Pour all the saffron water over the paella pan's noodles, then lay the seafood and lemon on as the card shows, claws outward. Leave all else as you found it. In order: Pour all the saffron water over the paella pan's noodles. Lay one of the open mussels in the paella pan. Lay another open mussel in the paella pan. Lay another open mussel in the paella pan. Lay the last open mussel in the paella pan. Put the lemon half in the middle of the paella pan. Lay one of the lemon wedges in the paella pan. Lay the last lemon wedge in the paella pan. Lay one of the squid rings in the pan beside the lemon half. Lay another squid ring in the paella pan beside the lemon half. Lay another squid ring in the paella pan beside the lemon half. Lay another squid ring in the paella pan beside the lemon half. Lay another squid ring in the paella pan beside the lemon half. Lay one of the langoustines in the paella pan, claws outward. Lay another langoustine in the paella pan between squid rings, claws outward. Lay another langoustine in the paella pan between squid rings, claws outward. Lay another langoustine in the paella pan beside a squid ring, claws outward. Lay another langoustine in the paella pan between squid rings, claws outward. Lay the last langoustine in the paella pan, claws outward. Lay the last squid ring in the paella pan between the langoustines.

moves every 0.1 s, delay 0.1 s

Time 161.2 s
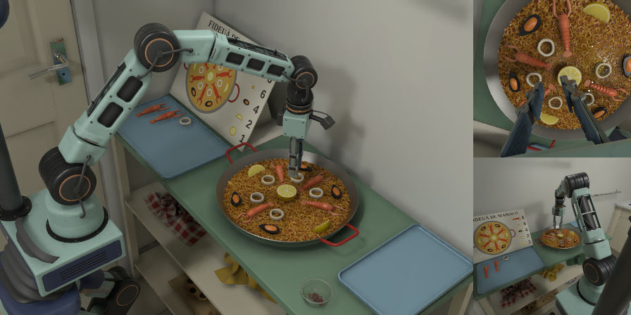C538 R536757569501600500475500403034e455658548

R461500538500490501500
R462500538500491501500
R462500538500491501500
R461500538500491501500
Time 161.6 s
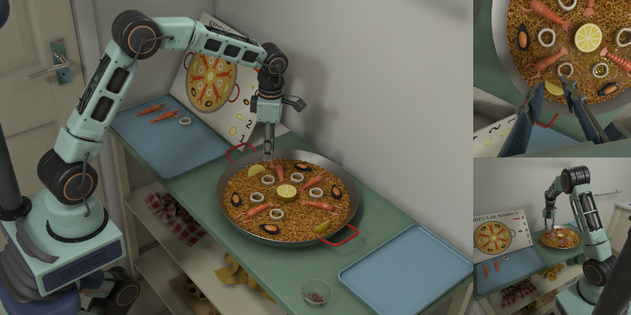C538 R519757586500600500489500401034e444653551

R462500538500491500500
R461500538500490500500
R461499538500490501500
R461500538500491501500
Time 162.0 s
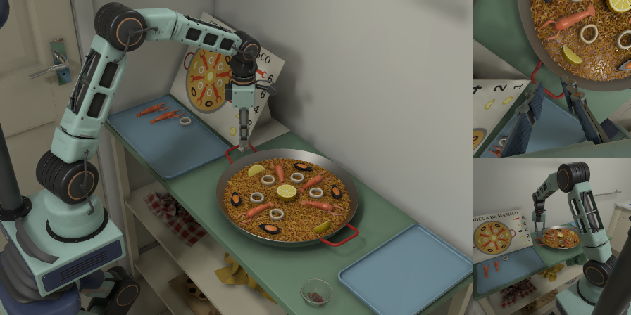C538 R502757602500600500504500400034e436651554

R462500538500491500500
R462500538500490500500
R462500538500491501500
R462500538500491501500
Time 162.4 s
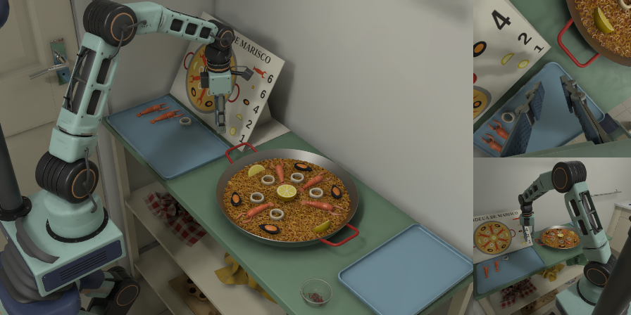C538 R485757618500600499517499402034e431651559

R462500538501491500500
R461500537501491500500
R462500538500491500500
R461500539500490501500
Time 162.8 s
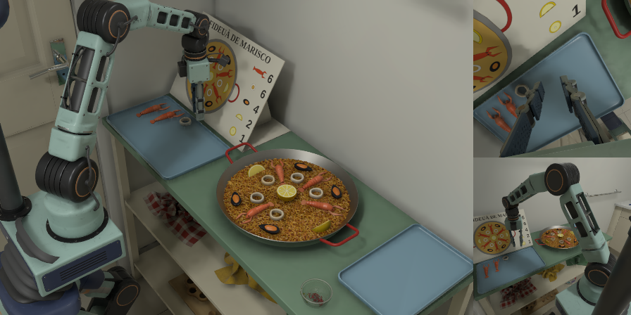C538 R468757635501600500531499405034e426653565

R462500538500490501500
R461501537501491500500
R461502538501491500500
R461504539501491500500
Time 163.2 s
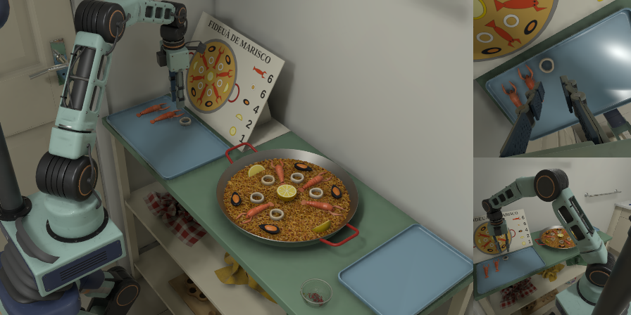C538 R451757651500600500544500410034e422658573

R464507537500492500500
R465511535500493500500
R471515529501496500500
R480517520501498501500
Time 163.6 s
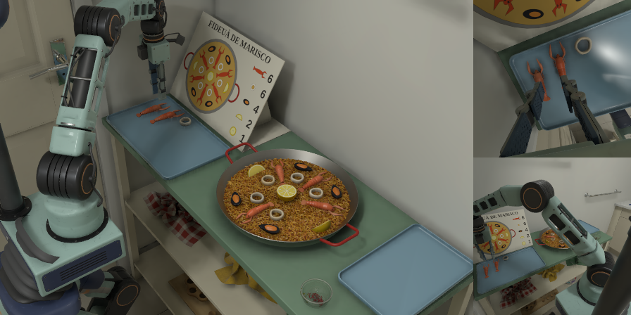C538 R436762666501600499553499415034e418666584

R489516511
R496511504
R499504501
hold
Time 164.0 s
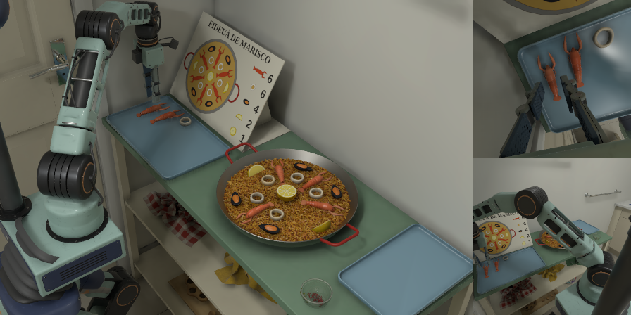C538 R433767669500600500553500415034e417669586

R500500500
hold
R500503501500499500500
R500508503500498500500
R501516503500498500500
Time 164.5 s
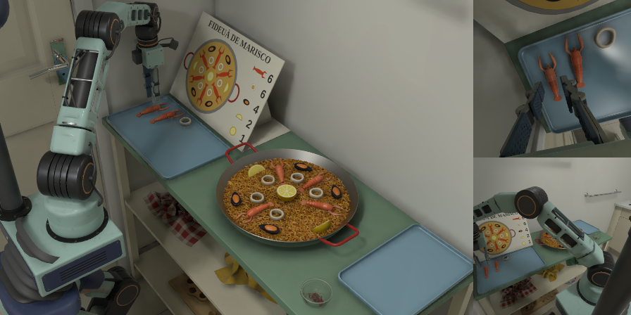C538 R433768669500600500554500416034e417670587

R501522502500498500500
R500523501
R499517501
R500510500
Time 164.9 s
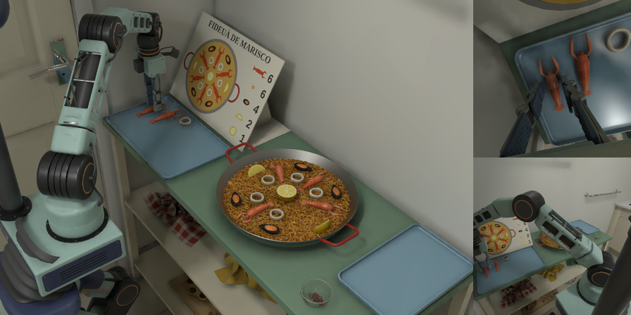C538 R433776670500600500556500417034e418673589

hold
hold
hold
hold
R500500500500499500480
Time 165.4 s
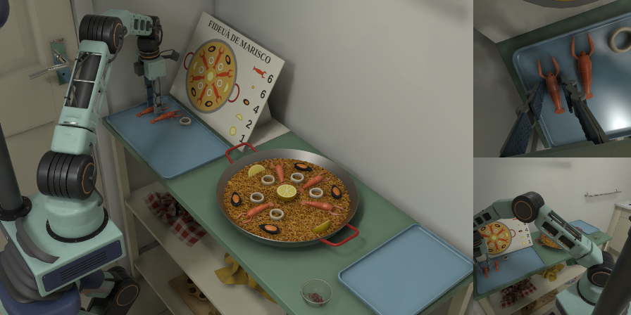C538 R433778670500600500556500417034e418674590

hold
hold
hold
hold
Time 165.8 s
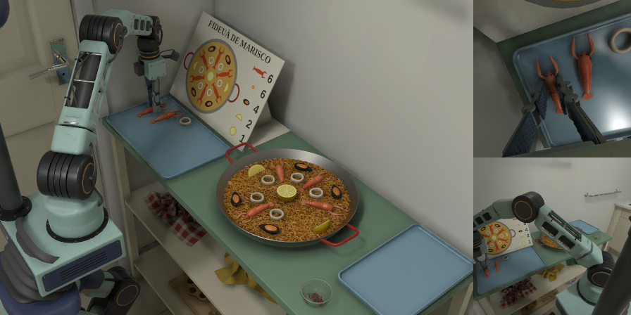C538 R433778670500600500557500418018e418674590

hold
R500497500500500500495
R500491500
R501481498
R503471495500499500500
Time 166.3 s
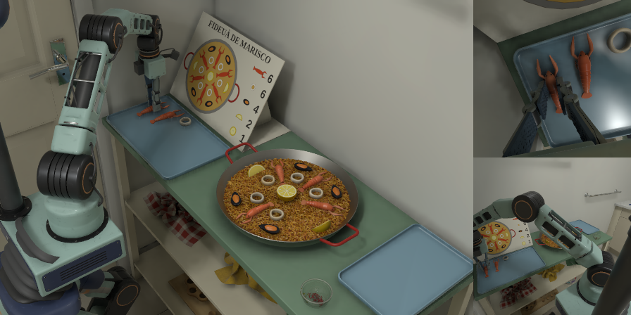C538 R433775670500600500557500418018e418672588

R509468487500495500500
R517469477500489500500
R521475471500485500500
R522483470499483500500
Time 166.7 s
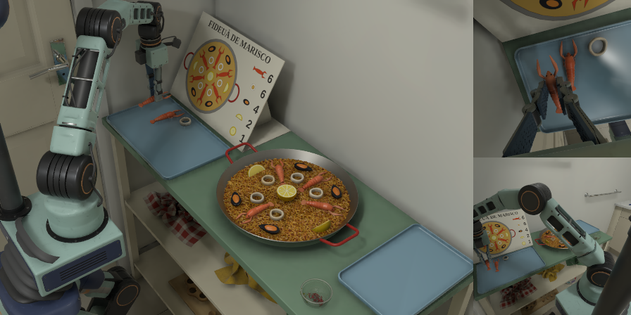C538 R438762663500600501566501425018e420662579

R521491472499482500500
R521494472499481499500
R521495471499482499500
R522497470499482500500
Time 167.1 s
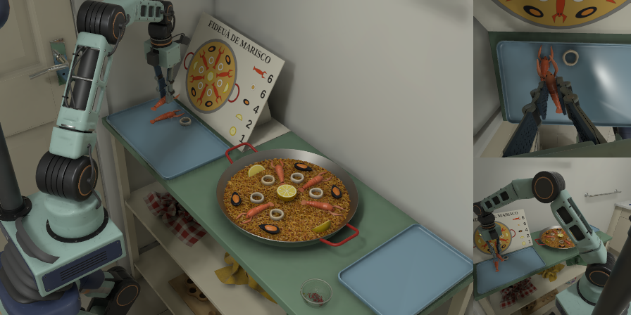C538 R448758650500600500584500446018e424656570

R522499471500482500500
R521499471500481500500
R521499471499481500500
R522500471499482500500
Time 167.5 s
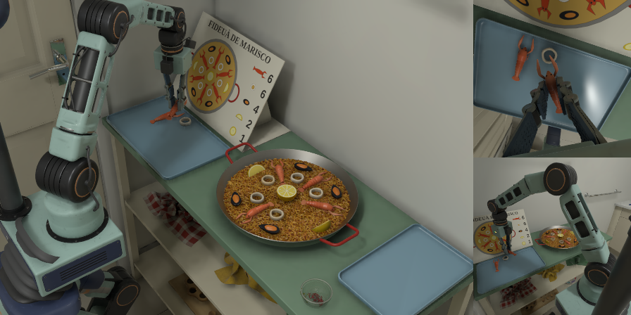C538 R457757637500600501596500471018e428651561

R521500471499482500500
R522499470500481499500
R521500471500482499500
R521500471499482500500
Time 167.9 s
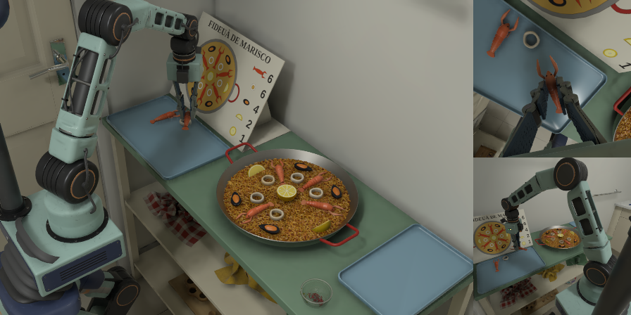C538 R467757625500600501600500499018e430648553

R521500472499482500500
R522500471499482500500
R522500470500481499500
R521500471500482499500
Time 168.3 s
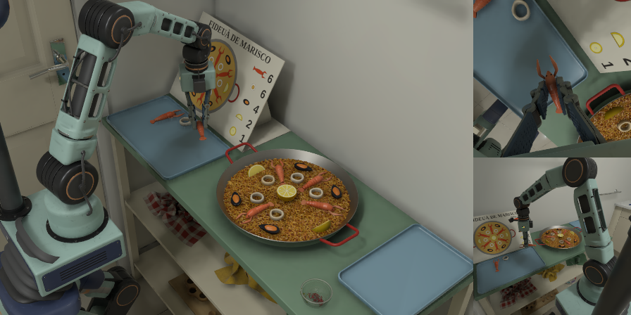C538 R476757612500600500597500526018e432646546

R521500471499482500500
R521500471499482500500
R521500471499481500500
R521500471500481499500
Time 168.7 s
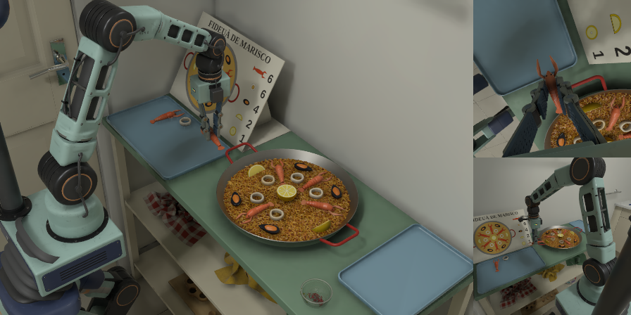C538 R484757601500600500588500548018e434645542

R522501471500482499500
R522502471499482499500
R522503471499481500500
R521504471499482500500
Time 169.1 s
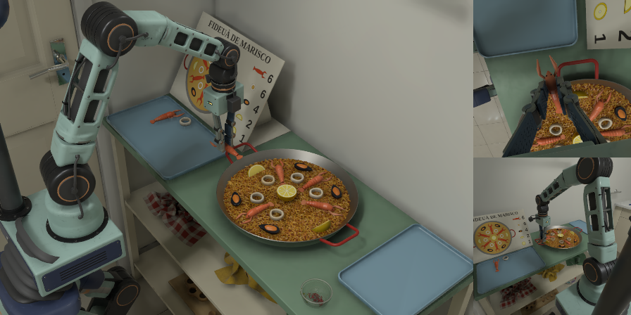C538 R495758587500600500568500573018e437645536

R521506470500482500500
R522509470500482499500
R521514471499485499500
R518520475499490500500
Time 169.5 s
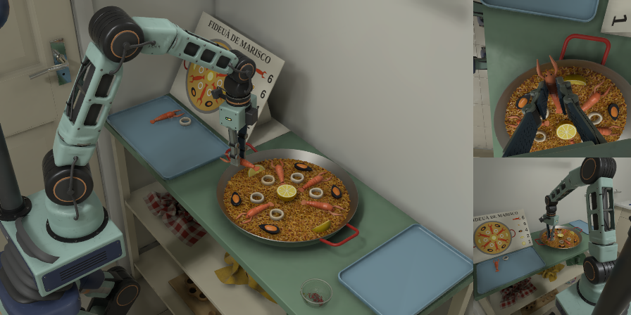C538 R505761574500600500546500589018e442646531

R513524483500495500500
R507524492500498499500
R502521497
R500515500
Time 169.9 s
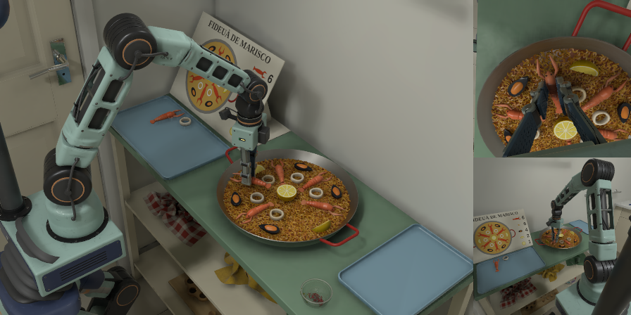C538 R509770568500600500539500592018e447649531

R500508500
R500503500
hold
hold
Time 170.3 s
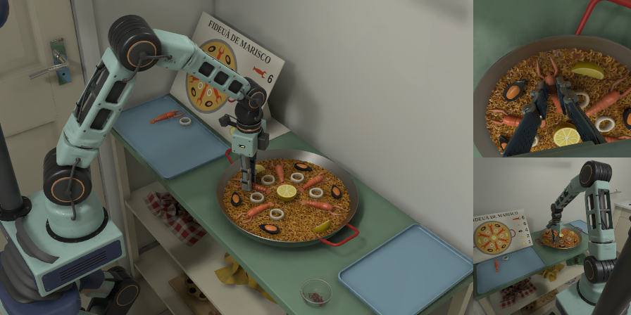C538 R509774568500600500539500592018e449650532

hold
hold
hold
hold
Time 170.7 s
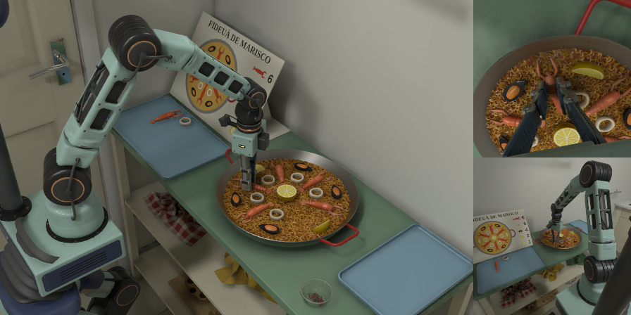C538 R509774568500600500539500592018e449650532

hold
hold
R500502500500500500516
hold
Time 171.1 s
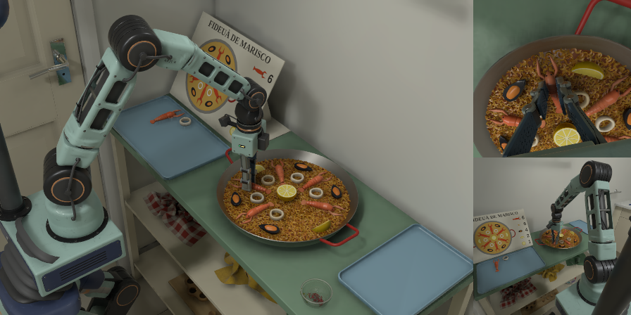C538 R509774568500600500539500592018e449650532

hold
hold
hold
hold
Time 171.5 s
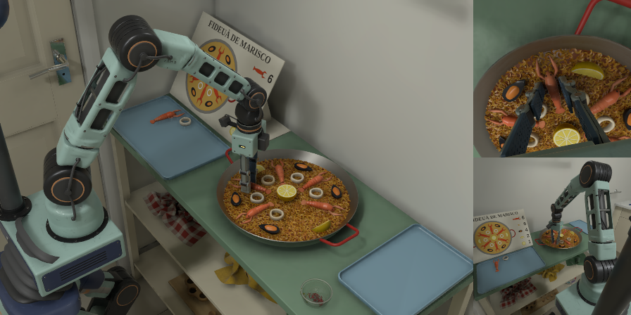C538 R509774568500600500539500592033e449650532

R499498500
R499492500
R498483502
R496474506
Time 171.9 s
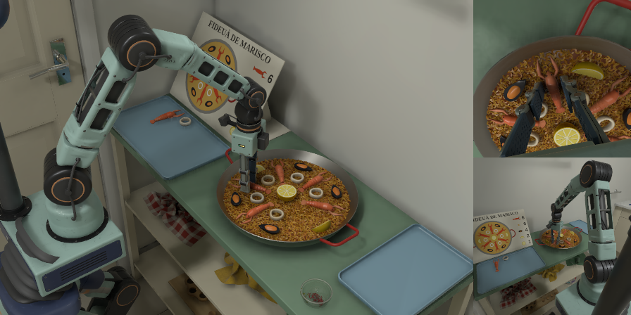C538 R509773568500600500539500592034e448650531

R489471516500497500500
R480474528500493500500
R474481537499490500500
R472487541499488499500
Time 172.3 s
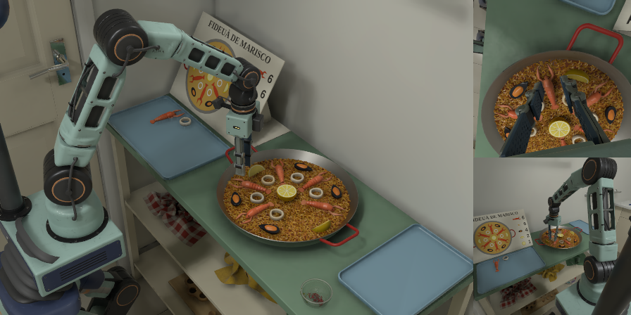C538 R503760577501600500533500594034e440645532

R471493542500487499500
R469496543500487499500
R470498543500487499500
R471499543500486499500
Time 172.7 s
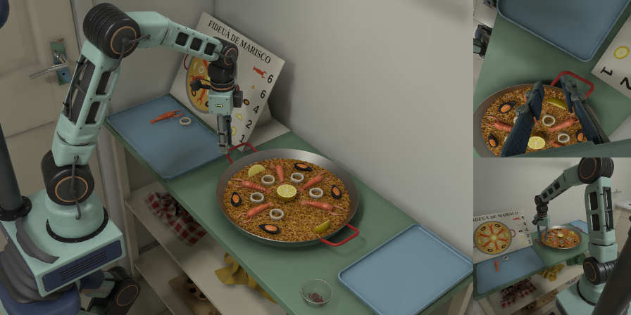C538 R491757593503600499516500599034e437645536

R470500543500486499500
R469500543500486499500
R469500543501487500500e498505520
R470500543501487499500
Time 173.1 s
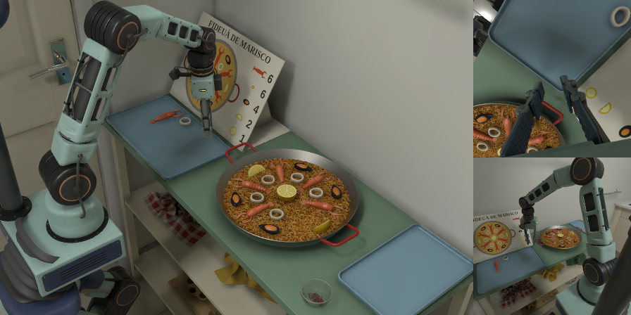C538 R477757613505600500493501600034e436647545

R470500544501486499500
R471500542501487499500
R471501542501487499500
R469502544501486499500
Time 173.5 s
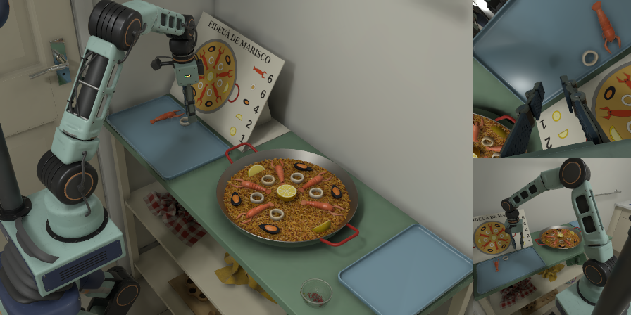C538 R465757629506600501476501597034e436650553

R470505542501487499500
R471507541501487499500
R474510538501489499500
R478514531501492499500
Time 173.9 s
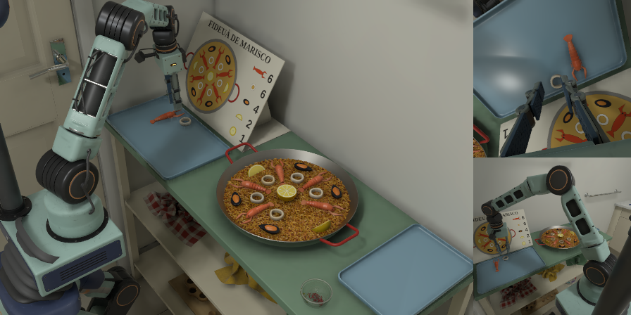C538 R450759650507600503455501589034e435659568

R484516522
R492515512501498500500
R498511505
hold
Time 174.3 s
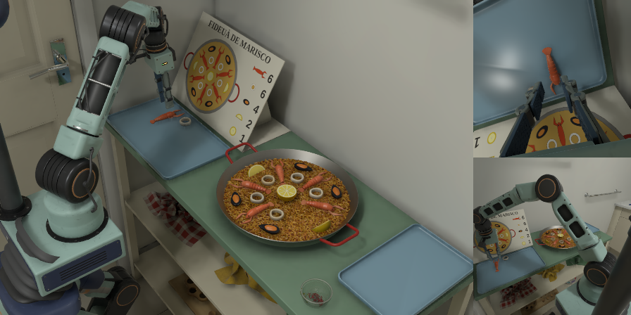C538 R445766658508600503449501586034e435663574

R500501500
hold
R500500500
R501503501
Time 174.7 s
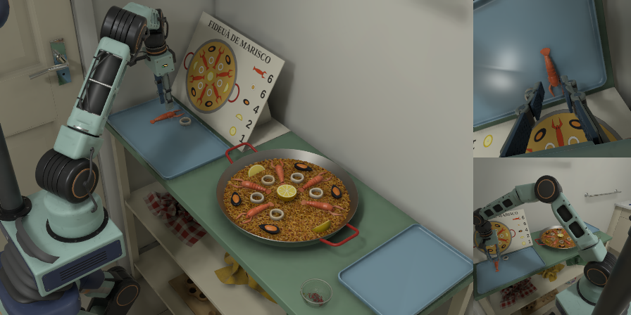C538 R445767658508600504449501586034e435663574

R503508503
R504515504500499500500
R504521503
R503522502501499500500
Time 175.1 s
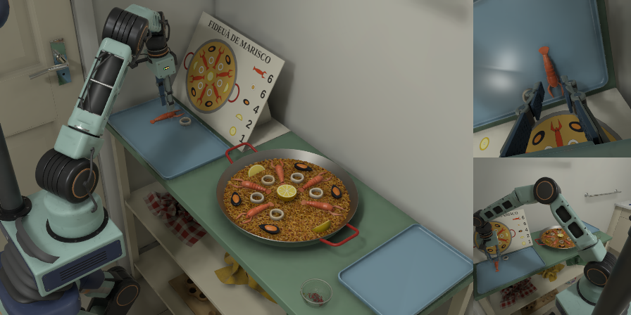C538 R445770659507600504449500586034e436665576

R502518501
R501510500
R500503500500500500500
hold
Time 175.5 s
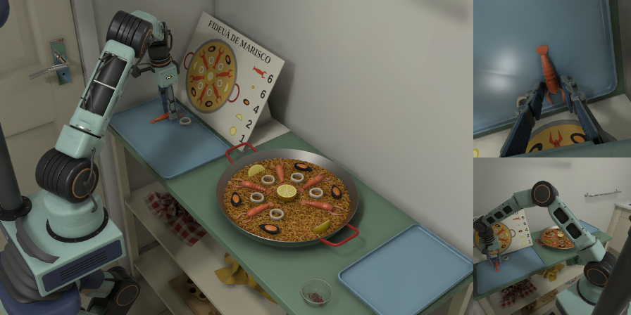C538 R446777660507600505448500585034e437668578

hold
hold
R500500500500500500480
hold
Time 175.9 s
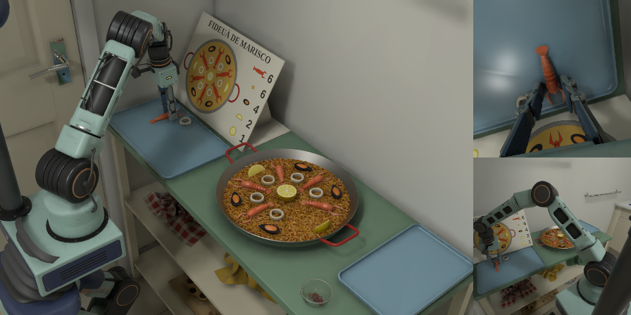C538 R446777660507600505448500585034e437668578

hold
hold
hold
hold
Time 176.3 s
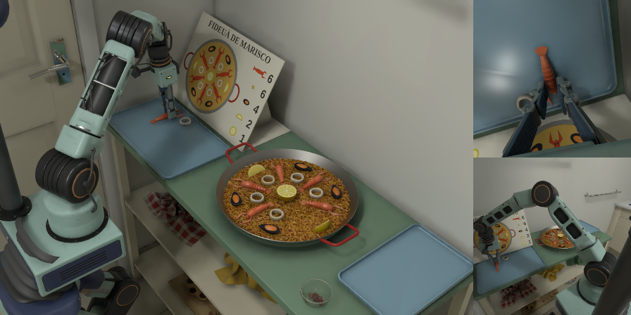C538 R446777660507600505448500585018e437668578

R500498500500500500495
R500491500
R501481498
R504470494500501500500
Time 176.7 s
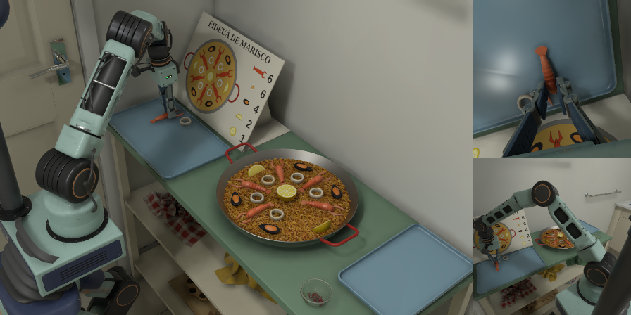C538 R446775660507600505448500585018e437666576

R511465484500504500500
R520468472500509500500
R525475463499513500500
R527483460499517500500
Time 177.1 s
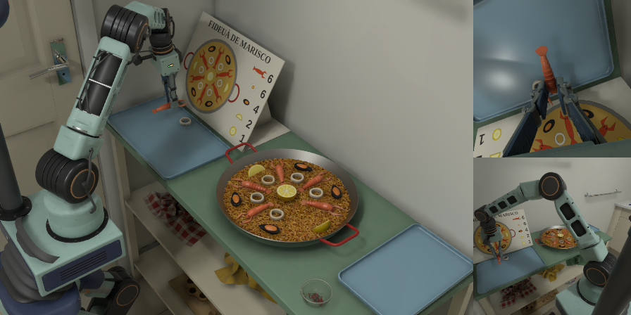C538 R453761651508600505456499590018e436657565

R528491460499519501500
R528495460499519501500
R528497460499519500500
R528499460499519500500
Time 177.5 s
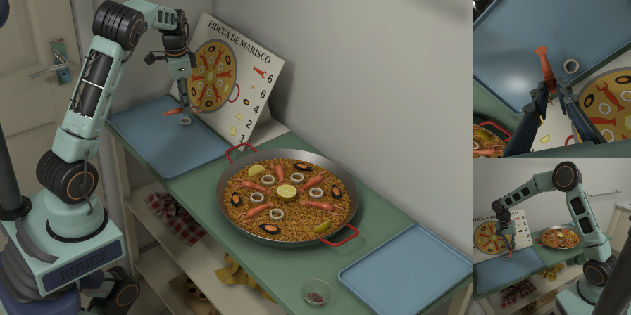C538 R465757634508600502483499598018e436650554

R528500460499519500500
R528500459499519500500
R528500460500519500500
R528500461500519500500
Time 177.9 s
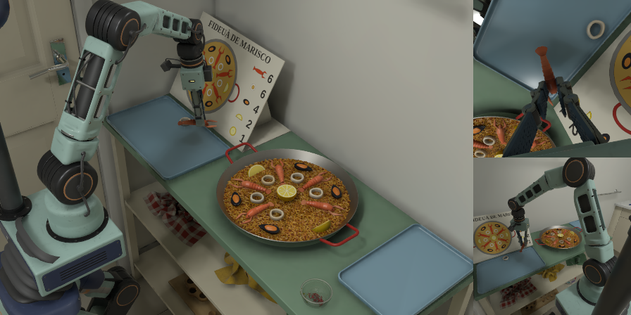C538 R476757618508600499508500600018e435648548

R527500460499519500500
R527500460499519500500
R528500460499518500500
R528500460500518500500
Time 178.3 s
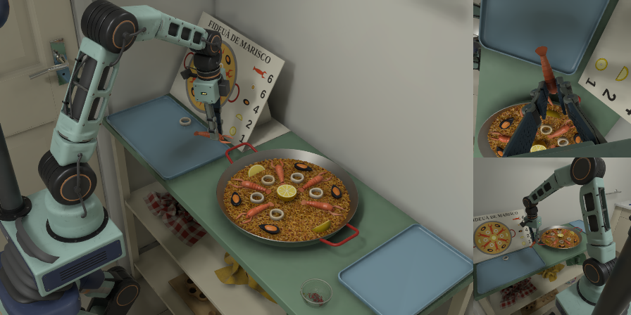C538 R488757601508600497536500593018e435645541

R527500460500519500500
R527500460499519499500
R527500461499519499500
R528500461500519500500
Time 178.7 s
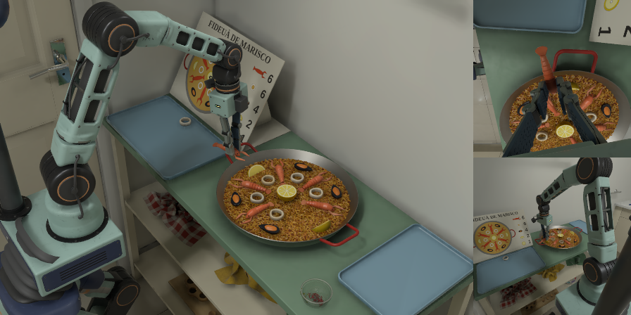C538 R501757582507600495564500577018e437645536

R528500459500519500500
R527500460499518500500
R528500460499519499500
R528501460500519500500
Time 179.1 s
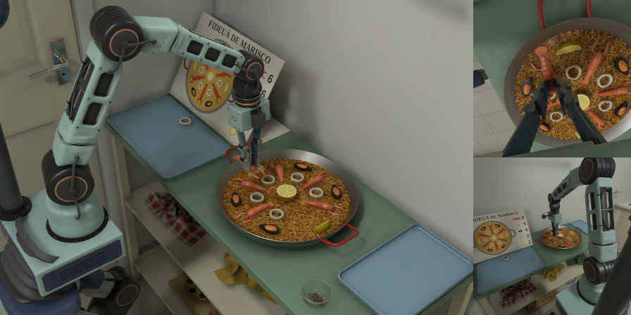C538 R514757564505600493583500556018e442646533

R528501459500519500500
R528502459500519499500
R527506461500518499500
R528510460499517500500
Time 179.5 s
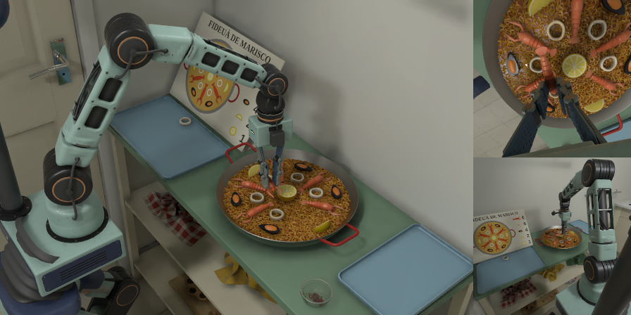C538 R526758547503600492596500530018e449650530

R526515462499513500500
R522520469500509499500
R514522479500504499500
R507523490
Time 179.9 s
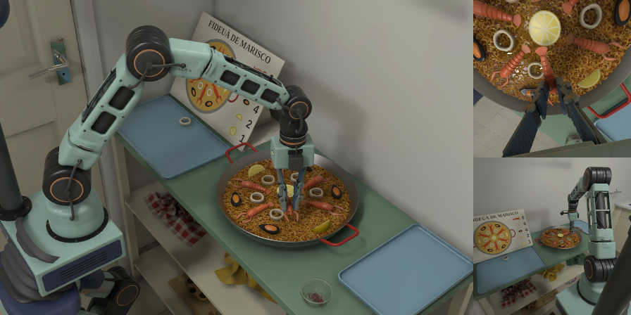C538 R536764533501600492599501513018e457654528

R502522497
R500516500e505505505
R500509500
hold
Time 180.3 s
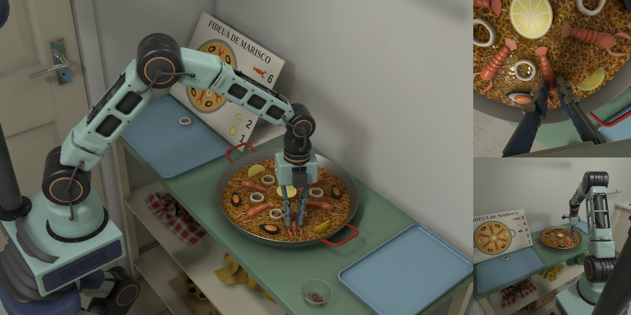C538 R538773530501600491599500512018e461658528

hold
hold
hold
R500502500501501500527
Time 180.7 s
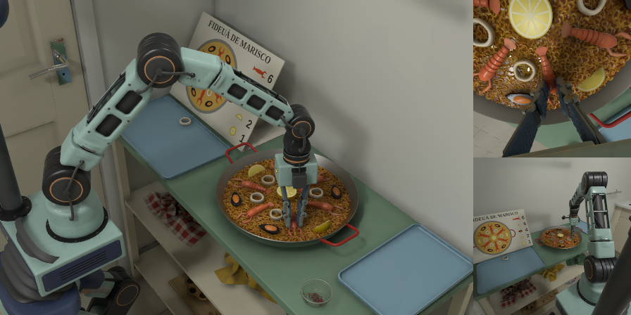C538 R538773530501600491599500513018e461658528

hold
hold
hold
R500500501
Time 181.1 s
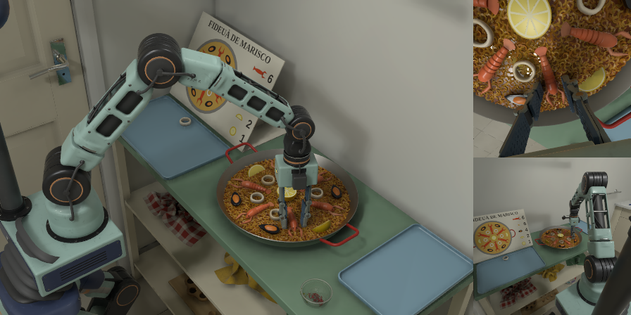C538 R538774530501600492599500512044e462658528

hold
R500496500
R500490500
R498481503
